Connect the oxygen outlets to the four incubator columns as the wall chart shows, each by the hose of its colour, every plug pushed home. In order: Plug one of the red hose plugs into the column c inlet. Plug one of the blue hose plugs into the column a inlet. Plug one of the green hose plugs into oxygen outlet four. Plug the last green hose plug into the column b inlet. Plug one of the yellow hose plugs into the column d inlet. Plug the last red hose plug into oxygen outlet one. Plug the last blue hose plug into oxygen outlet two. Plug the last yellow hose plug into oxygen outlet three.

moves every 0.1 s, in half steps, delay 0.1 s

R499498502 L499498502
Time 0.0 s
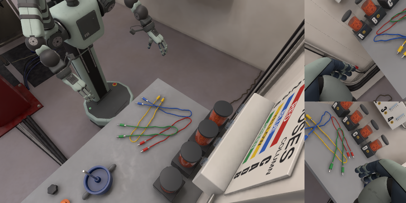C557 R414661369499600500582500443081t513490603i518589604m503589605r489590602e376570434 L500660440500600499418500557081t513510603i518411604m503411605r489410602e454580514

hold
R501502503
R505508503e497502489
R511514502499498502500e492502483
R515518502498498503500e489504477
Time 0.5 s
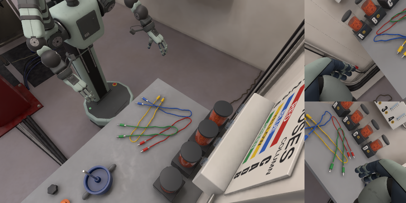C557 R416662369499600499583500444081t513490603i518589604m503589605r489590602e375570432 L500660440500600500418500557081t513510603i518411604m503411605r489410602e454580514

R518522504498498503500e486504473
R525524506498498503500e485506467
R531522507496496502500e481508462
R534518509493496503500e478510460
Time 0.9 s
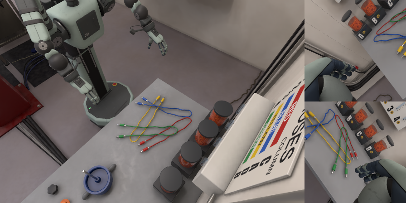C557 R421668370497600498584502445081t513490603i518589604m503589605r489590602e371571426 L500660440500600500418500557081t513510603i518411604m503411605r489410602e454580514

R538512511492494502500e474512458
R543506515493492500500e472516454
R547498520491492499500e471522449
R550490522491490499500e470526446
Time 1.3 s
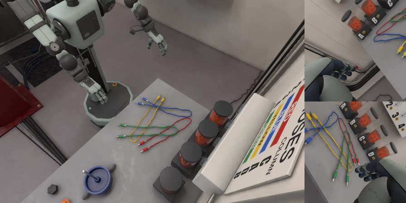C557 R430670372496600492586499449081t513490603i518589604m503589605r489590602e365574416 L500660440500600500418500557081t513510603i518411604m503411605r489410602e454580514

R550484526496486500500e471532440
R548482532503480499500e473540437
R546480536508476498500e474550432
R541476537514472500500e474560428 L498500503
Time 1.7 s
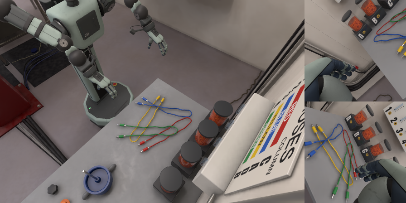C557 R441666378498600494592499461081t513490603i518589604m503589605r489590602e358582404 L500660440500600500418500557081t513510603i518411604m503411605r489410602e454580514

R530472535521468497500e473570429
R518466528528468494500e470576434
R506460518528468489500e469580441
R492454505527472486500e465578450
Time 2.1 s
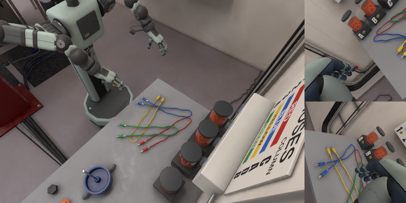C557 R445660384502599512599500483081t513490603i518589604m503589605r489590602e351598390 L500660440500600500418500557081t513510603i518411604m503411605r489410602e454580514

R480450495527474484500e463574461
R469450486524478480500e462572470
R462452479523482479500e462564479
R455458474520488479500e463556487
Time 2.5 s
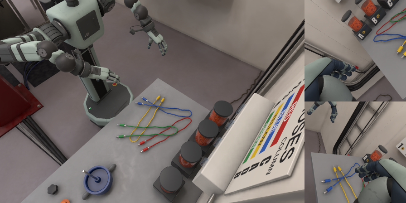C557 R440650381513594531599487498081t513490603i518589604m503589605r489590602e342613383 L500660440500600500418500557081t513510603i518411604m503411605r489410602e454579514

R453462473517490480500e466552491
R455466474514492481500e468544494
R459472479511494483500e475532499
R466478483507496485500e481526500
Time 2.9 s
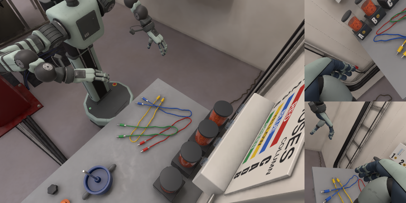C557 R430643376524588542596473502081t513490603i518589604m503589605r489590602e335623382 L499660440500600500418500557081t513510603i518411604m503411605r489410602e454579514

R474486489506498490500
R483490494504500493500
hold
hold
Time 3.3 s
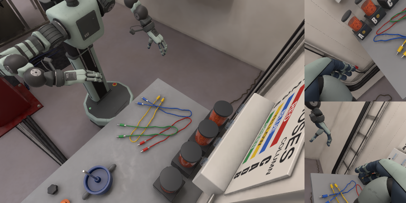C557 R426641373529585545594467501081t513490603i518589604m503589605r489590602e332626382 L500660440500600500418500557081t513510603i518411604m503411605r489410602e454580514

hold
hold
hold
R499498506
hold
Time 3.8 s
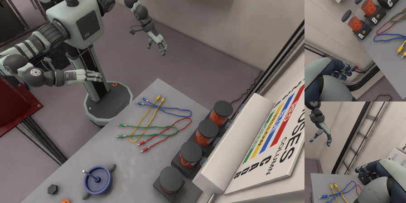C557 R427641374529585545595467502081t513490603i518589604m503589605r489590602e332626382 L500660440500600500418500557081t513510603i518411604m503411605r489410602e454580514

hold
hold
R500488504 L501490503
R500476504 L501478503
R500458504 L500458504
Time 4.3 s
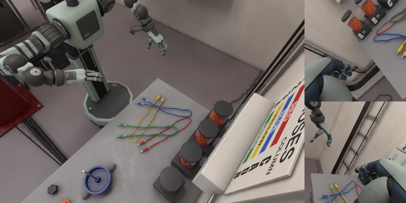C557 R427639374529585545594467502081t513490603i518589604m503589605r489590602e332625382 L500659440500600500418500557081t513510603i518411604m503411605r489410602e454579515

R498442503 L497442505
R498426503 L498426503
R500418504 L500418504
R500420504 L500422504
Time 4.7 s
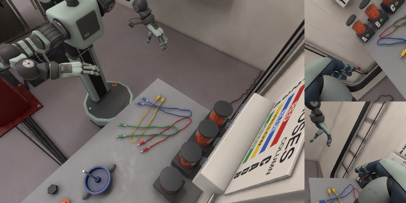C557 R426626374529585545594467502081t513490603i518589604m503589605r489590602e336617383 L500646440500600499418501557081t513510603i518411604m503411605r489410602e449575518

R500432504 L501434503
R501452503 L501452503
R501470503 L501470503
L498486503
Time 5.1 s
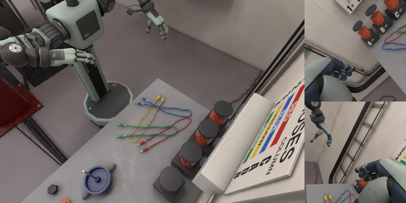C557 R427614374529585545594467502081t513490603i518589604m503589605r489590602e340609385 L500634440500600500418500557081t513510603i518411604m503411605r489410602e446574518

R500494504 L498494503
hold
hold
hold
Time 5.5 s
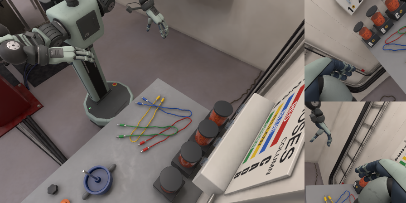C557 R427613374529585545594467502081t513490603i518589604m503589605r489590602e341609385 L500633440500600500418500557081t513510603i518411604m503411605r489410602e445574518

hold
L500500504
L499500506
hold
L500498504
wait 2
B502499500
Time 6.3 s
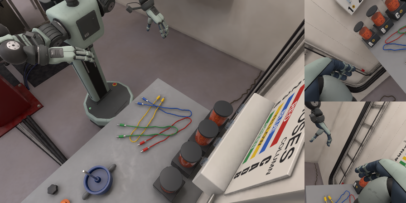C557 R427613374529585545594467502081t513490603i518589604m503589605r489590602e341609385 L500633440500600500418500557081t513510603i518411604m503411605r489410602e445574519

B507497499
B514495497
B521492496
B528489495
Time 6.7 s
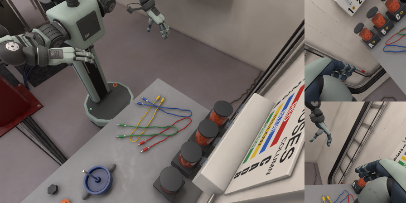C557 R428613370529585544594467501081t513490603i518589604m503589605r489590602e343609381 L502632435500600499418501558081t513510603i518411604m503411605r489410602e449574513

B535486494
B541483492
B546481491
B550480491
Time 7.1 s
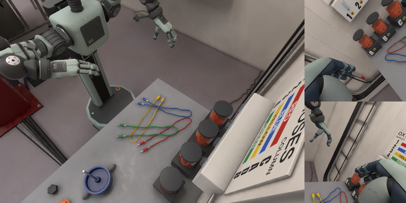C557 R436613353530585544594467499081t513490603i518589604m503589605r489590602e350609366 L511633417500600500420500559081t513510603i518411604m503411605r489410602e459574496

B553479490
B555478490
B557477490
B558477490
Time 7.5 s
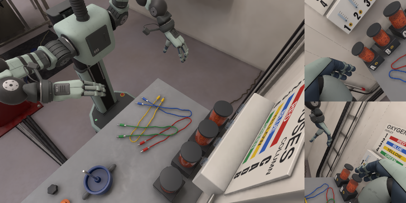C557 R445613330531585543594467496081t513490603i518589604m503589605r489590602e360609346 L522633392500600500421500562081t513510603i518411604m503411605r489410602e472574473

B556478489
B553479490
B551479490
B548481491
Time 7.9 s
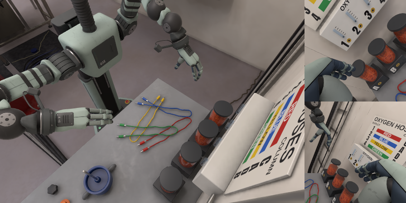C557 R453613307533585542594467493081t513490603i518589604m503589605r489590602e368609326 L532633367500600500423500564081t513510603i518411604m503411605r489410602e485573450

B543483492
B538485493
B532487494
B525490496
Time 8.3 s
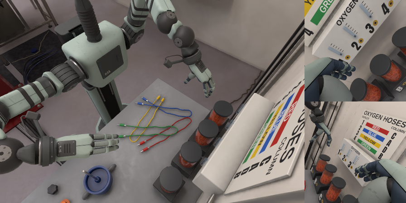C557 R459613290533585541594467491081t513490603i518589604m503589605r489590602e374609311 L539633348500600500425500566081t513510603i518411604m503411605r489410602e493573433

B517493497
B510496498
hold
hold
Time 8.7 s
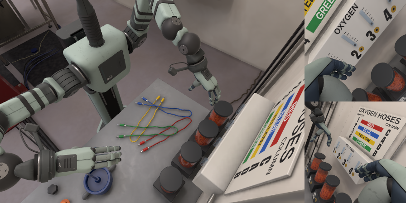C557 R460613285534585541594467491081t513490603i518589604m503589605r489590602e376609307 L541633343500600500425500566081t513510603i518411604m503411605r489410602e496573428

hold
hold
hold
hold
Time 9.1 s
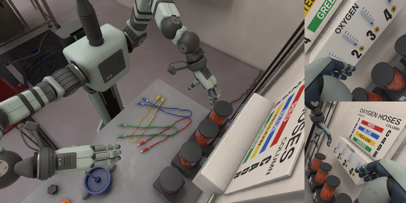C557 R460613286534585541594467491081t513490603i518589604m503589605r489590602e376609307 L541633343500600500425500566081t513510603i518411604m503411605r489410602e496574427

hold
hold
E501500
E515499
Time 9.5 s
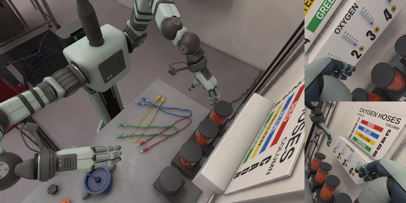C557 R460613286534585541594467491081t513490603i518589604m503589605r489590602e376609307 L541633343500600500425500566081t513510603i518411604m503411605r489410602e496574427

R501500503 E541497
E570496
E586495
E579495
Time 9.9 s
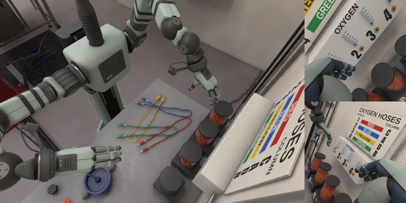C557 R461613285534585541594467491081t513490603i518589604m503589605r489590602e376609307 L541633343500600500425500566081t513510603i518411604m503411605r489410602e496574427

E552497
hold
L500500503
hold
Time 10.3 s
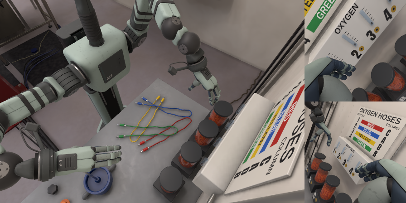C557 R461613286534585541594467491081t513490603i518589604m503589605r489590602e376609307 L541633343500600500425500566081t513510603i518411604m503411605r489410602e496574427

hold
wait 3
Ri499500500m500493500r500498500
Ri497500500m500475495r500479500
Ri496500500m501456478r501454487
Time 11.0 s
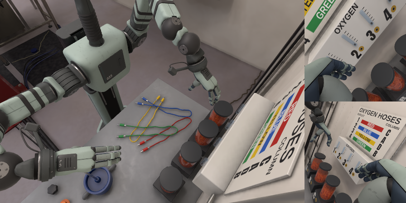C557 R461613286534585541594467491081t513490603i517589604m503579605r489583603e376609307 L541633343500600500425500566081t513510603i518411604m503411605r489410602e496574427

Ri496500500m502457461r502451465
Rm501475464r502468455
Rm501492480r501490470
Rm500499493r501499487
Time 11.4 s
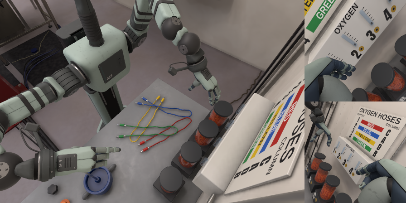C557 R461613286534585541594467491060t513489603i513588604m505537565r491534560e376609307 L541633343500600500425500566081t513510603i518411604m503411605r489410602e496574427

Rr500500495
hold
Li499500500m500507500r500502500
Li497500500m500525495r500521501
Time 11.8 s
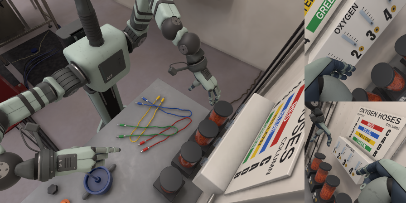C557 R461613286534585541594467491060t513489603i513588604m505537563r491534555e376609307 L541633343500600500425500566081t513510603i518411604m503412605r489410602e496574427

Li496500500m501544478r501546487
Li496500500m502543461r502550465
Lm501525464r502532455
Lm501508480
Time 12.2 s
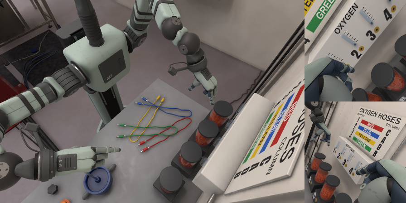C557 R461613286534585541594467491060t513489603i513588604m505537563r491534555e376609307 L541633343500600500425500566061t513510603i513412604m505462570r491465570e496574427

Lm500501493
Lr500500496
R500500503t500502501i500498501 L497500505t500498501i500502501r500500498
R498508504t500505501i500494501 L489502509498502501500t500495501i500506501
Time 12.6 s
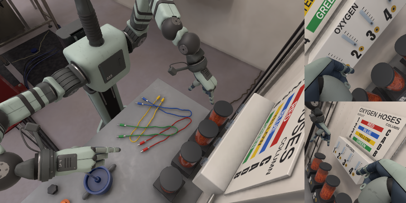C557 R461613286534585541594467491060t513490603i513587604m505537563r491534555e376609307 L541633343500600500425500566060t513510603i513413604m505463563r492466556e496574427

R498522504t500508500i500491497 L476508515497504503500t500492500i500509497
R500544506t500510497i500490493 L456522520494506505500t500490497i500510493
R501566504t500510494i500491489 L439538522491508508500t500490494i500509489
R500584503i500492489 L428556515489510509500i500508489
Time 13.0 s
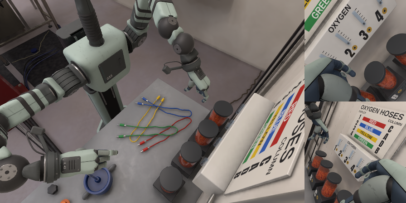C557 R461622286534585541594467491041t512502602i513573598m505537563r491534555e373616305 L532638346496600496428500569041t512498602i513427598m505463563r492466555e497572434

R500590503i501491493 L425572505489512512500i501509493
R500584503500498500500i501491497 L430582493489514512500i501509497
R503572503t499495490i501493499 L436588484489512512500t499505490i501507499
R503550503t499499488i500495500 L441590478489510512500t499501488i500505500
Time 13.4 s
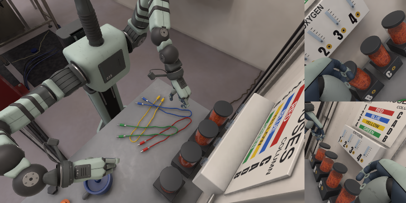C557 R461640286533585541594467492032t513506600i514563591m505537563r491534555e368625305 L517654344488599489434500575031t513494600i514437591m505463563r492466555e502574433

R498530504t499505491i500495500 L442592474491510511500t499495491i500505500
R498510504t500509494 L445592471491512511500t500491494
Rt501510497 L448594471492512512500t501490497
Rt501510499 L453594467492510512500t501490499
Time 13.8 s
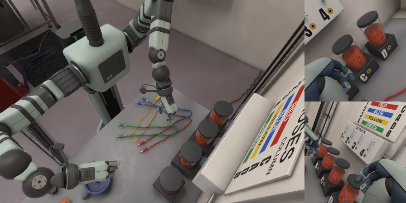C557 R461644286533585541594467491021t513514591i514558592m505537563r491534555e367627305 L504674337478596484441500580021t513486591i514442592m505463563r492466555e507582420

Rt501503500 L457596466491510511500t501497500
Rt500501500 L460598466489512512500t500499500
Rt500502500 L462596469491512514500t500498500
Rt500501499i500497499 L469590474494510511500t500499499i500503499
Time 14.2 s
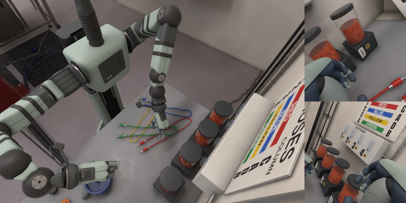C557 R461644285533585541594467491017t514518591i514558592m505537563r491534555e367627305 L495695330468593480447500585016t514482591i514442592m505463563r492466555e513597405

Rt500506498i501493497m501500498r500500498 L477578480494506508500t500494498i501507497m501500498r500500498
Rt501502500i500501500m501500500r500500501 L484554488495504507500t501498500i500499500m501500500r500500501
Ri500503501r500500501 L490532495i500497501r500500501
Rt500499501m500500501 L497512500t500501501m500500501r500500501
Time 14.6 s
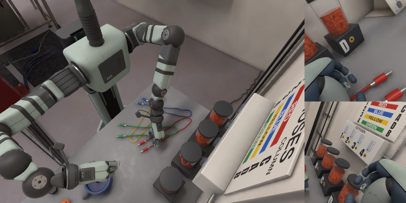C557 R461644286533585541594467491013t514522590i514557591m506537562r491534555e367627305 L491708326463591479450500587012t514478590i514443591m506463562r492466556e516609399

hold
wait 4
L500498500
hold
L500498503
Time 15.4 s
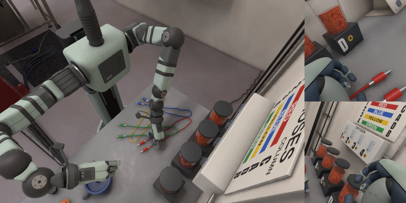C557 R461644286533585541594467491014t514521590i515558591m506537562r491534556e367627305 L491708326463591479450500587014t514479590i515442591m506463562r492466556e516609398

hold
hold
L497500497
L492504491
L487512482500502500500
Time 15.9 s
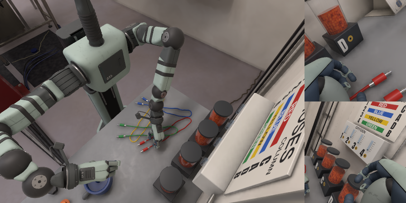C557 R461644286533585541594467491014t514521590i515558591m506537562r491534556e367627305 L491709325463591479450500587014t514479590i515442591m506463562r492466556e515610398

L483516475
L481520472
L482522476499500498500
L485522483
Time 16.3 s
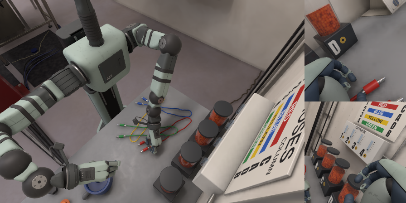C557 R461644285533585541594467491014t514521590i515558591m506537562r491534556e367627305 L487713319463591480451500587014t514479590i515442591m506463562r492466556e512615392

L491518492
L494512500
L497506500
hold
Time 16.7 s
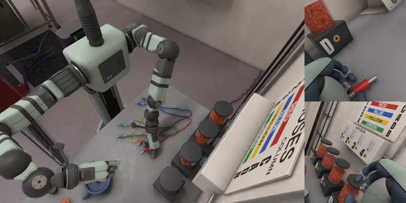C557 R461644286533585541594467491014t514521590i515558591m506537562r491534556e367627305 L485716317463591479451500587014t514479590i515442591m506463562r492466556e511618391

hold
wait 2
Lt501498500i500502500
Lt501495500i500505500
L500500503
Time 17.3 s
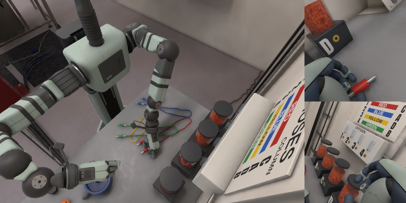C557 R461644286533585541594467491014t514521590i515558591m506537562r491534556e367627305 L485716317463591479451500587012t514478590i515443591m506463562r492466556e511618390

Li500505500
L500500503i501505500
Li501505500
Lt499498500i500505500
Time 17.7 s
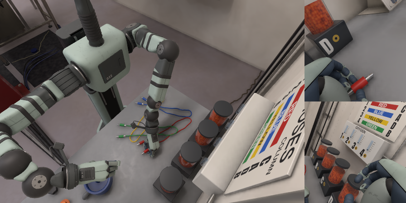C557 R461644286533585541594467491014t514521590i515558591m506537562r491534556e367627305 L485716317464591479451500587005t515474590i515449592m506463562r492466556e511618390

Lt499499499i500502499
Lt500492496i501508495m500500498r500500498
L500498503t502486492i503513491m500500497
L500492503r500500497
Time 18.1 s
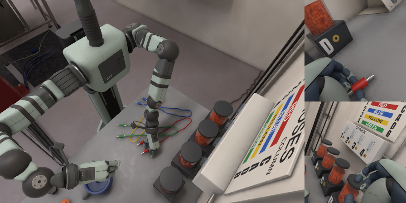C557 R461644286533585541594467491014t514521590i515558591m506537562r491534556e367627305 L485716317464591479451500587003t515473590i515452591m506463561r492466555e511618390

L500484503t501490496i501509496m500500497
L500476503t501493498i501506498r500500498
L500472503m500500497r500500498
L500472503r500500498
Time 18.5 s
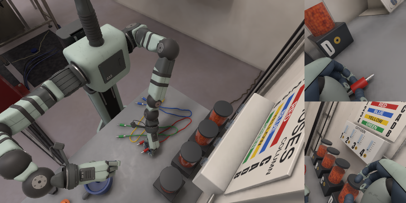C557 R461644286533585541594467491014t514521590i515558591m506537562r491534556e367627305 L485713317463591479451500587003t515473590i515452591m506463558r492466552e510615392

L500480503m500500497r500500498
hold
Lm500500498r500499498
hold
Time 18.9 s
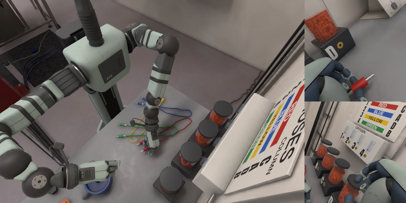C557 R461644286533585541594467491014t514521590i515558591m506537562r491534556e367627305 L485710317463591479451500587003t515473590i515452591m506463555r492466550e510613392

Lm500499498r500499498
hold
hold
L501494504501494502500
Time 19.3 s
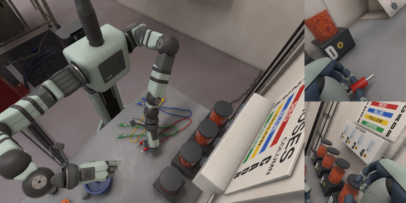C557 R461644286533585541594467491014t514521590i515558591m506537562r491534556e367627305 L485710317463591479451500587003t515473590i515452591m506462553r492465548e510613392

L501488504507484505500r500499499
L505482506512470508500e492490499
L508478506516456512500
L514476509519444518500
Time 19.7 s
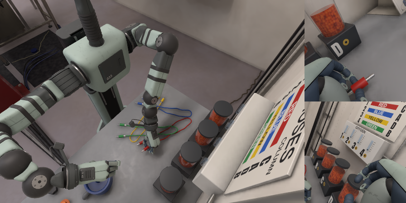C557 R461644286533585541594467491014t514521590i515558591m506537562r491534556e367627305 L486707318462590479434490575003t515473590i515452591m506462553r492464547e509611392

L516476512520438523500
L520480514520434525500
L523484514517434528500t501492497i501508496
L526490514514434531500t501493497i501507496
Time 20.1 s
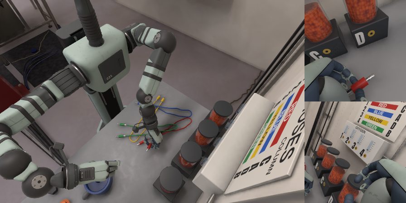C557 R461644286533585541594467491014t514521590i515558591m506537562r491534556e367627305 L490703320457586472412467535003t515473590i515452591m506462553r492464547e508609392

L529492515509434532500
L530496513505432533500
L530500513502434533500
L533502511499434533500
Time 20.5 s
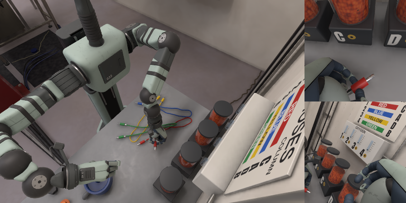C557 R461644286533585541594467491014t514521590i515558591m506537562r491534556e367627305 L497702321455576454417445490003t515473590i515452591m506462553r492464547e513613395

L535506507494434532500
L538512501490434530500
L539516495485436529500
L539520490486444526500
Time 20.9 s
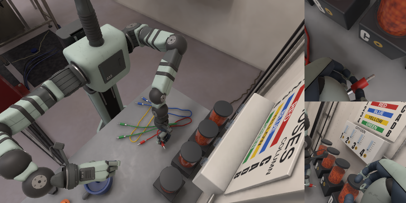C557 R461644286533585541594467491014t514521590i515558591m506537562r491534556e367627305 L505704321467563430445427460003t515473590i515452591m506462553r492464547e521620399

L538522485486452520500
L531518486491466514500
L520512490494480508500
L510506496
